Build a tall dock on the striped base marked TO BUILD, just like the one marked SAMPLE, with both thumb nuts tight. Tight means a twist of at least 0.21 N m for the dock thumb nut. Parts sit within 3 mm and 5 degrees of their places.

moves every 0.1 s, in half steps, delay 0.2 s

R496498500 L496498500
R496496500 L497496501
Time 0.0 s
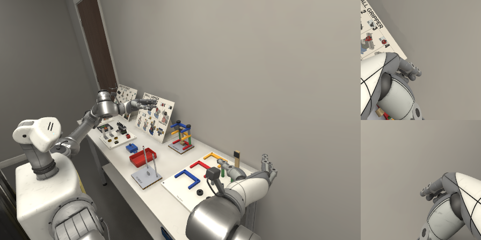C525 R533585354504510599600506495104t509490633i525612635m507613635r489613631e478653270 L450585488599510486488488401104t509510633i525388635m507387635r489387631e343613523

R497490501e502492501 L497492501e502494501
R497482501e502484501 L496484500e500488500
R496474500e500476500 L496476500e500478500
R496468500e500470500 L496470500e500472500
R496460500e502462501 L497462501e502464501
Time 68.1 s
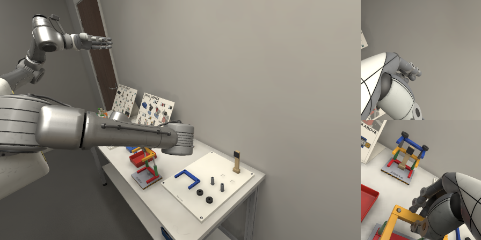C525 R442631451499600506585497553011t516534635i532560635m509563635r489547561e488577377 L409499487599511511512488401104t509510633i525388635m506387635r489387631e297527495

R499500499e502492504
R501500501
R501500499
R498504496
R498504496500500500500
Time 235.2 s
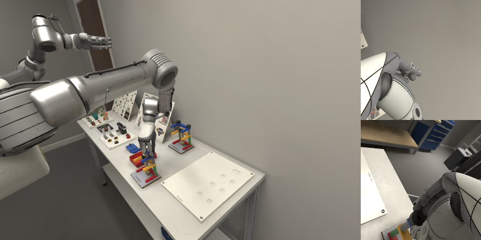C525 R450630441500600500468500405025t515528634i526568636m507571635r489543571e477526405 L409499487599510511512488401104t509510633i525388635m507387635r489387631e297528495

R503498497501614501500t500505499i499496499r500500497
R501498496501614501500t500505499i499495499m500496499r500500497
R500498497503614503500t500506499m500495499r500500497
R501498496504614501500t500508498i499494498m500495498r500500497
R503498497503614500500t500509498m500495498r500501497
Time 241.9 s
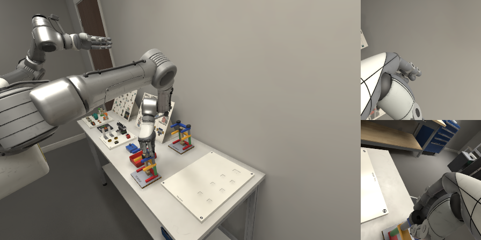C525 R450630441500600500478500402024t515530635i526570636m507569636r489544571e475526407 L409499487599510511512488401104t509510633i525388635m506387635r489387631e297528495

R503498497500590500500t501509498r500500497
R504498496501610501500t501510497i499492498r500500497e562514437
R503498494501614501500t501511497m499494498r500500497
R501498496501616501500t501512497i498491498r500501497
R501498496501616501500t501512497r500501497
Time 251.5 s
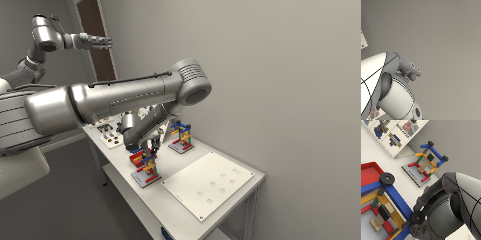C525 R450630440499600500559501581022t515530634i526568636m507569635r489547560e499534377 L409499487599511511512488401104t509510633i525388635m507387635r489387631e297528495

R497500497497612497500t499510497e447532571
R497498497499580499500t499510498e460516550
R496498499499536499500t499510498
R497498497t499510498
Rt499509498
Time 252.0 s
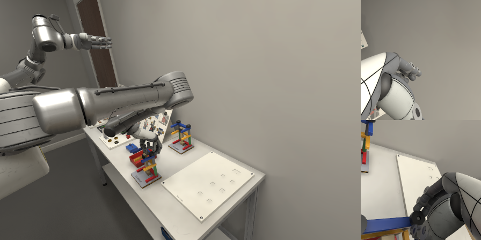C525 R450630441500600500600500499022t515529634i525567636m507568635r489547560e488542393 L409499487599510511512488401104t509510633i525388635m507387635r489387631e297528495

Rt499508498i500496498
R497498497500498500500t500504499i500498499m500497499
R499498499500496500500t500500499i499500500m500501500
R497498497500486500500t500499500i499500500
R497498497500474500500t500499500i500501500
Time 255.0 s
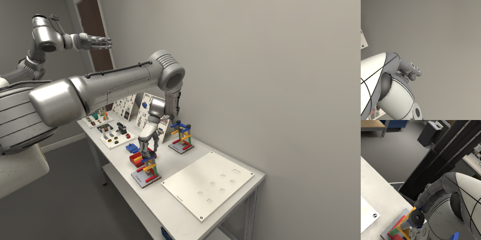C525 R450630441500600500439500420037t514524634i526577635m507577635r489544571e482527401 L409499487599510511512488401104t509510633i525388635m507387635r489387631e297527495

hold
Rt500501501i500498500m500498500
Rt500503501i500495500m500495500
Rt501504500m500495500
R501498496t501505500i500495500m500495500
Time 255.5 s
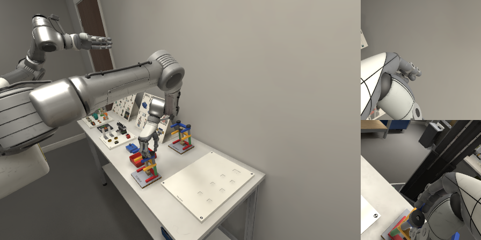C525 R450630441501600500440500420036t514524634i526577635m507577635r489544571e481527401 L409499487599511511512488401104t509510633i525388635m506387635r489387631e297527495

Rt501505500i500495500m500495500
Ri500495500m500495500
Rt500499500i500495500m500495500
Rt500502499i499499499m500499499
Rt501508498i499497499m500498499r500500499
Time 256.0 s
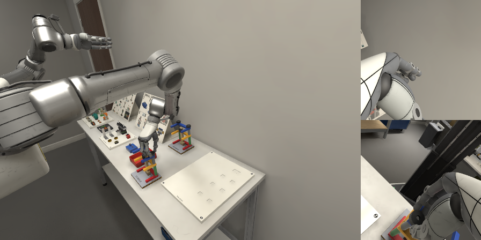C525 R450630441501600500440500420024t515529635i526569636m507569636r489544571e481527401 L409499487599511511512488401104t509510633i525388635m507387635r489387631e297527495

Rt501513497i499496498m500497498r500500497
R500500497500512500500t501513497i499494499m500495498
R500498497500550500500t501512497r500500497
R501498496501584501500t501511497r500500497
R501498496501598501500t501511497i499494498r500500497e554500431
R500498494501602501500t501511497r500500497
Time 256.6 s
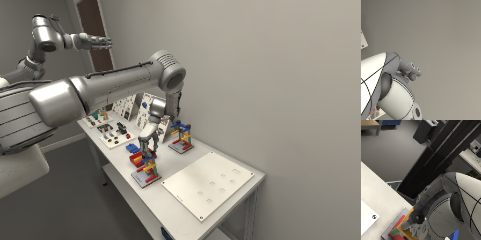C525 R450630441501600500429500430022t515531634i526569636m507568635r489544568e484527398 L409499487599510511512488401104t509510633i525388635m506387635r489387631e297527495

R500498494501602501500t501511497r500501497
R500498494501602501500t501512497r500501497
R500498494501602501500t501512497r500501497
R500498494503602500500t501512497
R500498494503602500500t501512497r500501498
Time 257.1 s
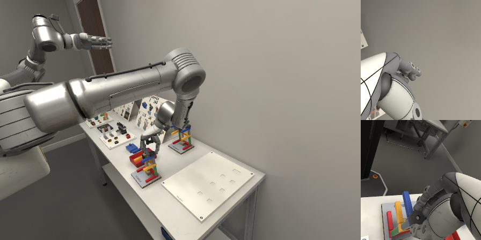C525 R450630441501600499401501513022t515530634i526569635m507568635r489545563e497525379 L409499487599511511512488401104t509510633i525388635m507387635r489387631e297528495

R497498494503602500500t501511497
R497498494503602500500t500511497r500501499
R497498494503602500500t500511497
R496498499503602500500t500511497e499524510
R496498499501588499500t500511497m499495498e499540513
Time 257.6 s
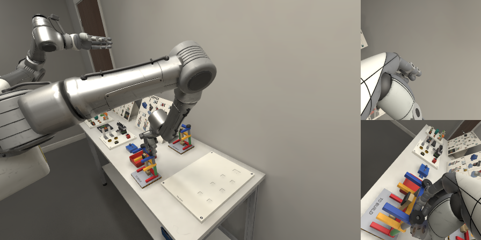C525 R450630441500600499452501588022t515531634i526569635m507568635r489546560e502521368 L409499487599511511512488401104t509510633i525388635m507387635r489387631e297528495

R496498496500552497500t501512498
Rt501512498
Rt500512497
Rt500512497
R497498497500504500500t500512497
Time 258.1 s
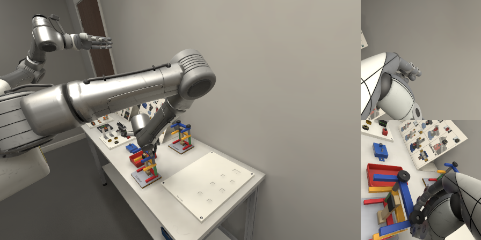C525 R450630440500600500510500600022t515530634i526569635m506568635r489546560e502526370 L409499487599511511512488401104t509510633i525388635m506387635r489387631e297528495

R496498499500518500500t500512497
R496500499500528500500t500511497
R497498497500520500500t500512497
Rt500512497
Rt500511497
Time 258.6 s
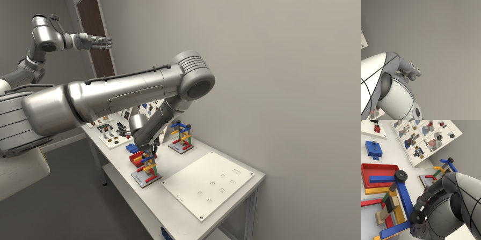C525 R450630440500600500520500598022t515530634i526569635m506568635r489546560e501527371 L409499487599511511512488401104t509510633i525388635m507387635r489387631e297528495

Rt500512497
Rt500517495i499491498m500492497r500500501
R497500500t502530489i498485495m500486494
Rt504538484i497481493m499482492
Rt504538483
R496498499501502501500t504538483i496481493m499483492
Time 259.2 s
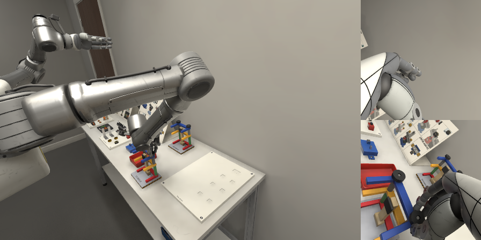C525 R450631440500600499523500597020t515531634i526568635m507567635r489546561e501527372 L409499487599511511512488401104t509510633i525388635m507387635r489387631e297528495

R497498500501508501500t503538483r500500499
R497500500500514500500t503538483e492500517
R496500499501524499500t503538483
R497500500501532499500t503538483
R497502500500536500500t503538483i497480492
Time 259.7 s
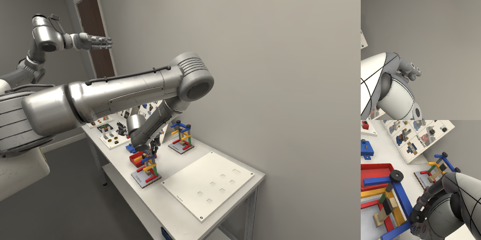C525 R450630440500600500530500595020t515532634i525568635m506567635r489546560e501528373 L409499486599511511512488401104t509510633i525388635m507387635r489387631e297528495

R497502500499532499500t503538483
R497502500499520499500t503538483
Rt503538483
Rt503538483
Rt503538483
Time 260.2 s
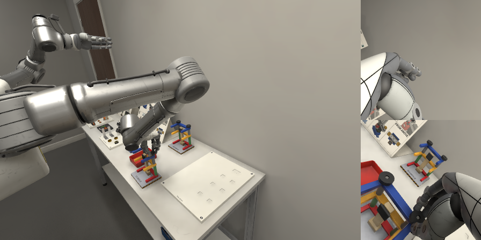C525 R450631440500600500552500586020t515532634i525568635m506567635r489546560e499531377 L409499487599511511512488401104t509510633i525388635m506387635r489387631e297528495

R497502500500510500500t503538483
R497502500500532500500t502538484e487512526
R497502500500544500500t502538484
R497502500500532500500t502538484
Rt502538483m500484493
R497502500t502538483
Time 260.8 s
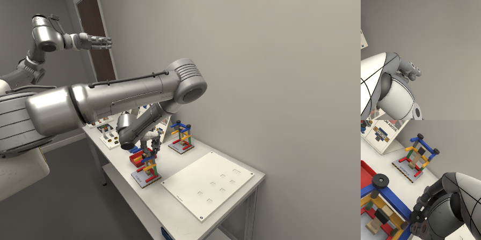C525 R450631440500600500566500575020t515532634i525568635m506567635r489546560e497533381 L409499487599511511512488401104t509510633i525388635m506387635r489387631e297528495

Rt502538483
R497502500501508499500t502538483
R496502502501530499500t502538483e483510531
R496502502500544500500t502538483
R496502502500532500500t502538483i497481493m498483492
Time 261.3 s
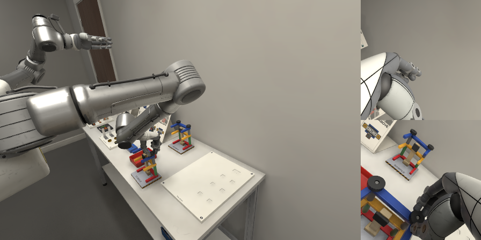C525 R450631440500600500571500570020t515532634i526568635m508567635r489546560e496534382 L409499486599511511512488401104t509510633i525388635m506387635r489387631e297528495

R499502501500514500500t502538483
Rt502538483
Rt502538483
R500502500500510500500t502539483
R500502500500532500500t502539483
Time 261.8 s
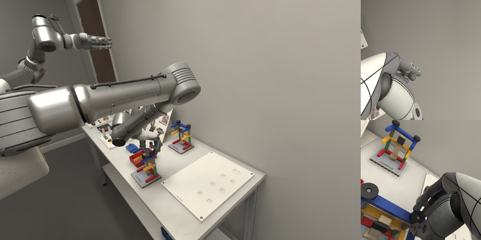C525 R450631440500600500584500554020t515531634i526567635m506568635r489546560e493535386 L409499487599511511512488401104t509510633i525388635m506387635r489387631e297528495

R500502500500544500500t502538483e480518528
R500502497499532499500t502538483m500481491
Rt501538483i497485494
Rt501538483
Rt501538483
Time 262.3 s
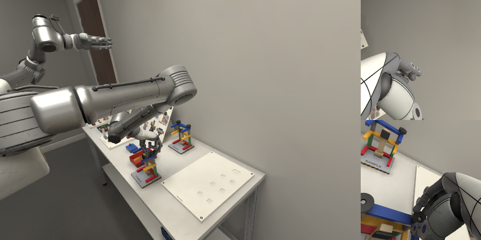C525 R450631441500600500594500535019t515532634i526565635m507569635r489546560e491538390 L409499487599511511512488401104t509510633i525388635m506387635r489387631e297528495

R500502494500508500500t501538483
R501502496501532501500t501538483m497480491
R500502494501546501500t501538483
R500502494500532500500t501538483e487508518
Rt501538483
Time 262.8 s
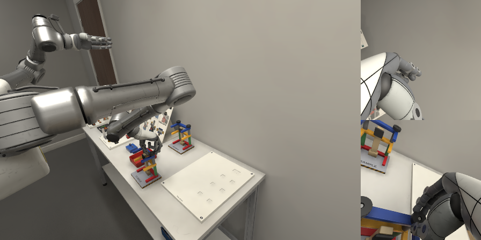C525 R450631441500600500597500525019t515532634i526565635m508569635r489546560e490539391 L409499487599511511512488401104t509510633i525388635m507387635r489387631e297528495

Rt501537483
Rt501537483
R501498496500500500500t501537483m500479490
Rt501537484
Rt501537484
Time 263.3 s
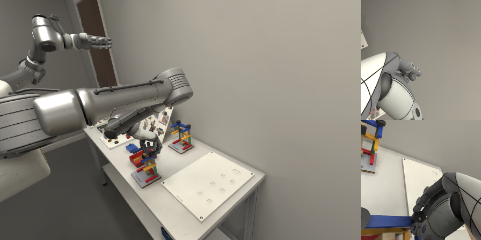C525 R450631441501600501599499512019t516532634i526565635m506570635r489546560e488540394 L409499487599511511512488401104t509510633i525388635m507387635r489387631e297528495

Rt501537484
R500498497500500500500t501537483
Rt501537483
Rt501537484i498486495
Rt501537484
Rt500532487i498488496m497482492
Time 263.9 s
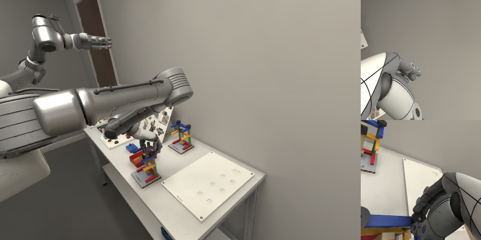C525 R450631441501600500599499514019t516532634i526564635m509569635r489546560e488539394 L409499487599511511512488401104t509510633i525388635m507387635r489387631e297528495

Rt500514496i498495498m498492497
Rt500499500i499501500m501500500
Rm501500500
Ri499501500m501500500
Rt500500499i500501500m500501500
Rt500499500i500502500m500502500
Rt499495500i500507500m500505500r500499502
Rt499493500i500511500m499507499r500499506
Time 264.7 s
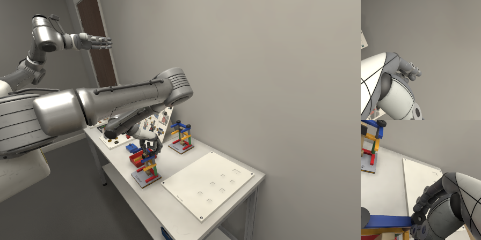C525 R450631441501600500599499513024t515529634i526567635m509572636r489546560e488539394 L409499487599511511512488401104t509510633i525388635m507387635r489387631e297528495

Rt499496500i500508500m498504499r500497507
Rr500498507
Rr500499505
hold
R501500496500490500500r500500502
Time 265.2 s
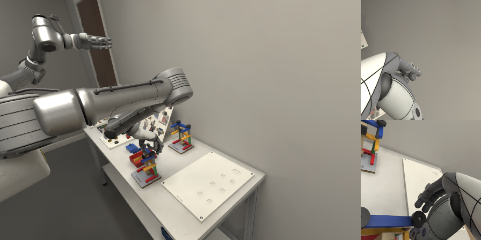C525 R450631441501600500599499513038t514524634i526577635m507578635r489543568e488539394 L409499487599511511512488401104t509510633i525388635m506387635r489387631e297528495

R500500494499474501500
R500498494500446503500
R501496493501420501500e533470454 Le501506501
R501496493501406501500
R501498493500402500500e542464433
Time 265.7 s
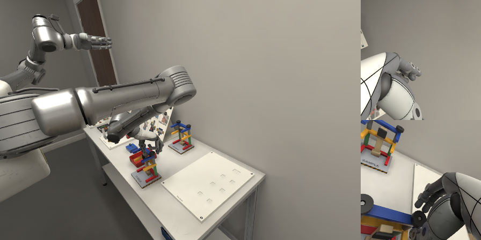C525 R450631441500600500592500540038t514524634i526577635m507578635r489543571e491538390 L409499487599510511512488401104t509510633i525388635m506387635r489387631e297528495

R503498494501400501500
R501498496501400501500e534468426
R503498497500400503500
R501498499500402503500e517466451
R501498499500432503500
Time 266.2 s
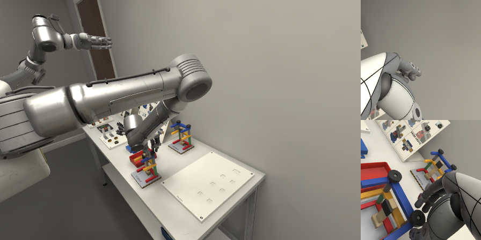C525 R450631440502600500526500597038t514524634i526577635m507578635r489543571e500529374 L409499487599511511512488401104t509510633i525388635m507387635r489387631e297529495

R500498497
R499498499500494503500
hold
hold
Rt500501500
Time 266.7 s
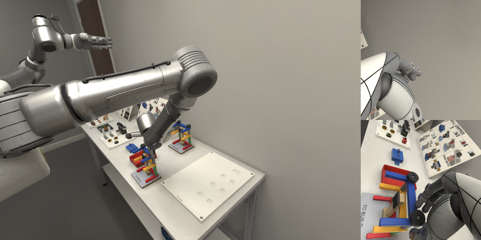C525 R450631440501600500487500599038t514524634i526577635m507578635r489543571e502524368 L409499487599511511512488401104t509510633i525388635m507387635r489387631e297528495

Rt501504500i499497500m500496500
Ri499496500
R500496500t501504500m500496500
Rt501503500i500497500m500496500
Rt500503500i500497500m500496500
Rt501503500i500497500m500496500
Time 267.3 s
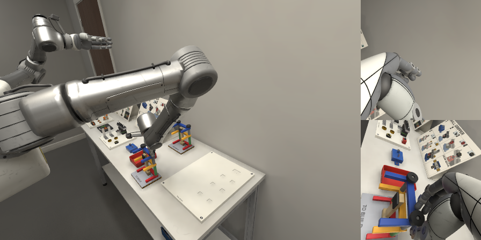C525 R450630441500600500487500599029t515528634i525573635m507573635r489543571e502524368 L409499487599511511512488401104t509510633i525388635m507387635r489387631e297528495

Rt500499500i500497500m500496500
Ri500496500m500496500
Rt500503500i500499500m500499500
R498500496t501517496i499494498m499494497r500500498
Rt503527491i499489496m499490495r500500497
Rt503528490i498487496m499488495r500500497
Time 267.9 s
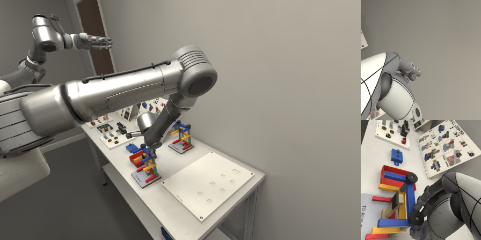C525 R450630441500600500487500599024t515529634i525570635m507568635r489543571e502524368 L409499487599511511512488401104t509510633i525388635m506387635r489387631e297528495

R499498499500506500500t502527491i498486496m500487495r500500497
R499498499500512500500t502525491m500488495r500500497
R499500499500520500500t502525491r500500497
R497500497500530500500t502528490i498486495m499488495r500500497
R497500497501534499500t503532487i498484494m499487494r500501497
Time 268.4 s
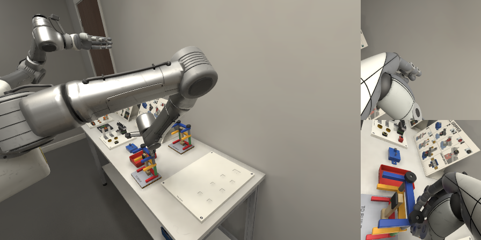C525 R451630441500600500493500600020t515532634i526569635m507567634r489543566e502524368 L409499487599511511512488401104t509510633i525388635m507387635r489387631e297528495

R497502497501534499500t503535485i497483493m499485493r500501497
R496502499500526500500t504537484i496482493
Rt503536484r500501498
Rt503536484
Rt503536484r500502499
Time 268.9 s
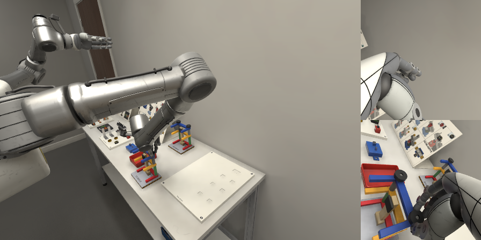C525 R451631440500600500518500598018t516532634i526568635m505565634r489544562e502528370 L409499486599511511512488401104t509510633i525388635m507387635r489387631e297528495

Rt503536484
R496500499500522500500t503536484e491508519
R496502499500546500500t503536484
R496502499500540500500t503536484
R494500500t503536484
R494500500500506500500t502536484
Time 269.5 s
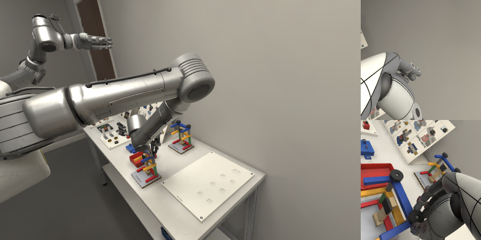C525 R451631440500600500532500595018t516532634i526568635m505565634r489546560e501529372 L409499486599511511512488401104t509510633i525388635m506387635r489387631e298529495

Rt502536484m501487494
Rt502531487i498484495m501489495
Rt500514496i499493498m500495498
R493498502t500499500i499500500m499500500
Ri499501500m499500500
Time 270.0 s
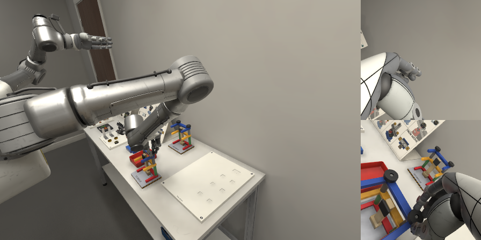C525 R451631440500600500539500592018t516532634i527569635m506565634r489546560e500530373 L409499486599511511512488401104t509510633i525388635m507387635r489387631e298529495

R494496500m500501500
Rt500501500i500501500e495494509
R496494499t500500499i500502500m500502500
R497486500t499496499i500506500m500507500r500499502
R499474499t499492499i500510500m500513500r500499505
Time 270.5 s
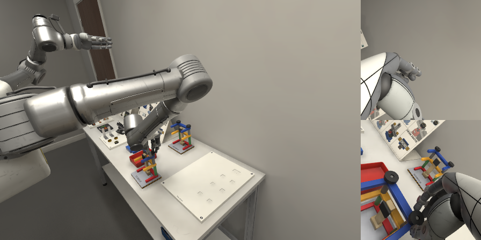C525 R451630441500600500540500592024t515528634i526570635m505567635r489546560e500529374 L409499487599511511512488401104t509510633i525388635m507387635r489387631e297529495

R501450496t498489500i500512500m501514500r500497507
R504428490501500501500t498490500i500513500m501512500r500498507e500444476
R517420469503500508500t498491501i500512501m501510501r500499505e514440434
R532426443507500517500t498491500i500512500m501510500r500500503e528454382
R547444421511500523500t498491500i500510500m500510500r500500502e535474338
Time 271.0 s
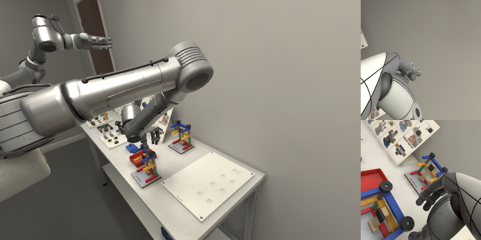C525 R451618440499600501540500592053t513516634i526586635m506585635r489543569e500521371 L409499487599511511512488401104t509510633i525388635m507387635r489387631e297529495

R556464408513500528500i500506500m500507500e526492316
R556478408511500529500i500501500e509500320
R550482418510500528500e493500340
R538486440508500521500e487500380
R525490460506500514500i500499500e485498427
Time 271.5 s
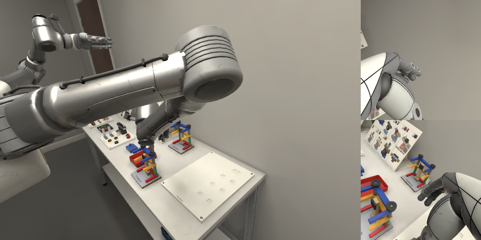C525 R463607420477597510540500592074t511506634i526597635m506596635r489543571e507515331 L409499486599511511512489401104t509510633i525388635m507387635r489387631e297529495

R510496480502500507500e492500464
R502498491e497500492
hold
hold
hold
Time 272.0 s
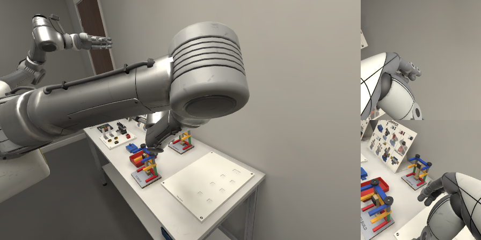C525 R467605412469594514540500592074t511506634i526596635m506596635r489543571e504515312 L409499487599511511512488401104t509510633i525388635m506387635r489387631e297529495

hold
hold
hold
hold
hold
